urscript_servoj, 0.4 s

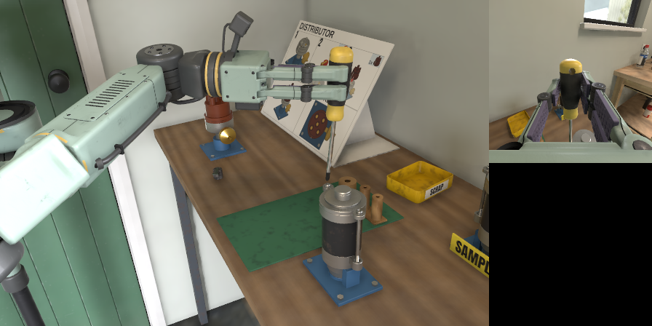R joints 89 103 -65 140 -148 83 84, 711 -183 318, 89 -46 -6, -46 -89 -1, 32. Torso joints 588. Base. Camera 457 -702 497, 20 86 -47, 96 -27 -9
servoj([1.5478, 1.7935, -1.1273, 2.4436, -2.5902, 1.4538, 1.4702])
rq_move(187)
set_torso([0.588])
set_base([0.000, 0.000, 0.0000])

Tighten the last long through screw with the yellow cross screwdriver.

servoj([1.8587, 1.6316, -1.1249, 2.3524, -2.2315, 0.5707, 0.9732])
rq_move(255)
